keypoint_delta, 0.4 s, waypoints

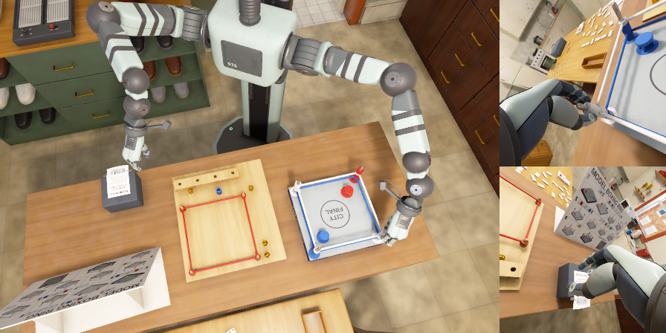R -350 944 430, 0 100 0, -37 0 -93, 18, tips 12 18 104, 13 61 105, 5 36 62, -8 34 55. L 413 1021 220, 0 100 -1, 32 1 95, 20, tips 12 -22 104, 20 -55 106, 5 -55 105, -8 -36 47. Base. Camera 1137, -1 92 40, 100 1 0

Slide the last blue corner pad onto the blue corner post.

R500500500502500504498500496t500500500i500500500m500500500r500499499 L490451500506501513497501488t500506500i500494500m500493500r500502508 B500500500
